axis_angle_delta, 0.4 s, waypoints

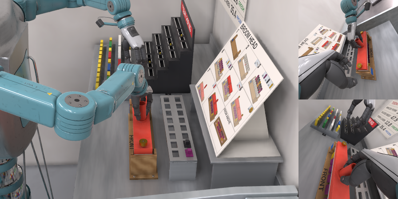R 509 -15 130, 0 -1 -100, 48 87 -1, 24, tips 15 25 124, 24 63 125, 6 64 126. L 487 186 213, 0 0 -100, -62 79 0, 40, tips 15 -19 124, 24 -74 125, 6 -74 125. Base. Camera 460 -1185 899, 5 85 -52, 100 -5 2

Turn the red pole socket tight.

right position: 0.0 0.0 0.0; rotation: 0.01 -0.01 -1.00 44.7; gripper: 0.8; thumb: 0.2 1.7 -0.4; index: -0.1 -0.9 -0.3; middle: 0.0 -1.0 -0.4
left position: 0.0 0.0 0.0; thumb: 0.0 0.0 0.0; index: 0.0 0.1 0.0; middle: 0.0 0.0 0.0
